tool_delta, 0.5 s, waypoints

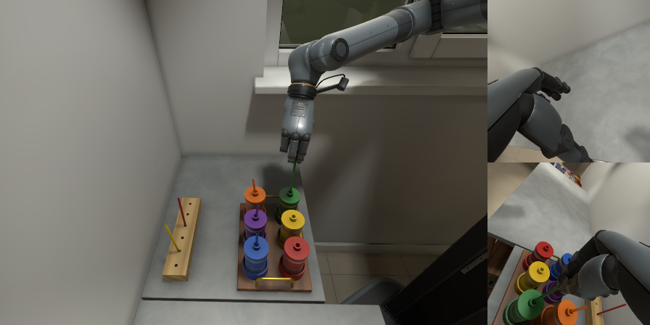R 128 410 457, -2 100 -7, -28 -7 -96, 0, tips 17 43 124, 24 51 125, 6 53 125, -13 41 63. L 283 383 -30, 0 100 0, 87 0 49, 96, tips 17 13 122, 29 -106 123, 6 -107 125, -18 -107 121. Base. Camera 686, 0 69 73, 100 1 0

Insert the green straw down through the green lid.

R502492573500500500500t500502499i500499500m500498499r500500500 L500500500 B500500500
